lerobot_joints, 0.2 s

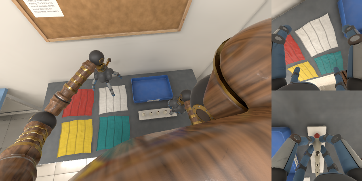R joints -6 -42 31 123 20 -86 -133, 197 -441 908, 0 0 -100, -39 92 0, 26, tips 0 -23 178, 24 0 179, 0 23 179, -21 0 179. L joints 21 42 -78 96 43 -103 155, 586 -45 1067, 0 0 -100, 0 -100 0, 195, tips 0 110 179, 110 0 179, 0 -110 179, -110 0 179. Torso joints 637. Base. Head -28 64. Camera 89 -30 1860, 39 -20 -90, -46 -89 0
{"right_j1.pos": -6.0, "right_j2.pos": -41.6, "right_j3.pos": 31.0, "right_j4.pos": 123.3, "right_j5.pos": 20.2, "right_j6.pos": -86.3, "right_j7.pos": -132.6, "right_grip.pos": 13, "right_thumb_x.pos": 0.0, "right_thumb_y.pos": -22.9, "right_thumb_z.pos": 178.3, "right_index_x.pos": 23.6, "right_index_y.pos": -0.4, "right_index_z.pos": 179.3, "right_middle_x.pos": 0.4, "right_middle_y.pos": 23.0, "right_middle_z.pos": 179.4, "right_ring_x.pos": -21.4, "right_ring_y.pos": -0.3, "right_ring_z.pos": 179.3, "left_j1.pos": 21.0, "left_j2.pos": 42.4, "left_j3.pos": -78.2, "left_j4.pos": 96.3, "left_j5.pos": 42.5, "left_j6.pos": -102.7, "left_j7.pos": 154.5, "left_grip.pos": 100, "left_thumb_x.pos": 0.0, "left_thumb_y.pos": 109.7, "left_thumb_z.pos": 178.8, "left_index_x.pos": 109.8, "left_index_y.pos": 0.0, "left_index_z.pos": 178.8, "left_middle_x.pos": 0.0, "left_middle_y.pos": -109.8, "left_middle_z.pos": 178.8, "left_ring_x.pos": -109.8, "left_ring_y.pos": 0.0, "left_ring_z.pos": 178.8, "t1.pos": 637.3, "forward.pos": 0.0, "left.pos": 0.0, "turn_left.pos": 0.0, "pan.pos": -27.5, "tilt.pos": 64.1}

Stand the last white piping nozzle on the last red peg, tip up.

{"right_j1.pos": -6.1, "right_j2.pos": -41.6, "right_j3.pos": 30.9, "right_j4.pos": 122.8, "right_j5.pos": 20.2, "right_j6.pos": -85.6, "right_j7.pos": -132.7, "right_grip.pos": 6, "right_thumb_x.pos": 0.0, "right_thumb_y.pos": -17.8, "right_thumb_z.pos": 175.9, "right_index_x.pos": 12.8, "right_index_y.pos": 0.0, "right_index_z.pos": 174.2, "right_middle_x.pos": 0.3, "right_middle_y.pos": 13.1, "right_middle_z.pos": 174.4, "right_ring_x.pos": -10.5, "right_ring_y.pos": 1.2, "right_ring_z.pos": 174.3, "left_j1.pos": 21.0, "left_j2.pos": 42.4, "left_j3.pos": -78.2, "left_j4.pos": 96.2, "left_j5.pos": 42.5, "left_j6.pos": -102.6, "left_j7.pos": 154.5, "left_grip.pos": 100, "left_thumb_x.pos": 0.0, "left_thumb_y.pos": 109.7, "left_thumb_z.pos": 178.8, "left_index_x.pos": 109.8, "left_index_y.pos": 0.0, "left_index_z.pos": 178.8, "left_middle_x.pos": 0.0, "left_middle_y.pos": -109.8, "left_middle_z.pos": 178.8, "left_ring_x.pos": -109.8, "left_ring_y.pos": 0.0, "left_ring_z.pos": 178.8, "t1.pos": 637.3, "forward.pos": 0.0, "left.pos": 0.0, "turn_left.pos": 0.0, "pan.pos": -27.5, "tilt.pos": 64.1}
